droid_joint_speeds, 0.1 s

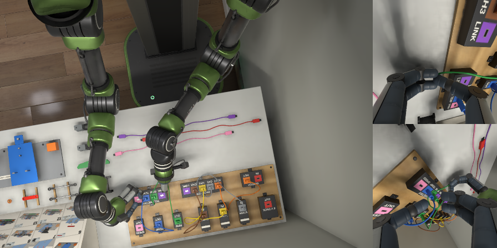R joints 11 20 97 17 -95 -145, 584 -202 73, -15 61 -78, -81 38 44, 21, tips 0 -19 129, 12 18 131, -12 18 131. L joints -43 11 98 -32 -64 -133, 530 -117 16, 24 -14 -96, 97 0 24, 0, tips 0 6 130, 12 -3 131, -12 -2 130. Torso joints 575. Base. Camera 461 -22 1401, -7 2 -100, 18 98 0

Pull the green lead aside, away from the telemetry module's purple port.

[-0.04, -0.04, -0.12, -0.02, 0.16, -0.01, 0.83, 0.000, 0.000, 0.000, 0.000, 0.000, 0.000, 0.000, 0.000, 0.000, 0.00, 0.00, 0.00, 0.00, 0.00, 0.00, 1.00, 0.000, 0.000, 0.000, 0.000, 0.000, 0.000, 0.000, 0.000, 0.000, 0.000, 0.000, 0.000, 0.00]
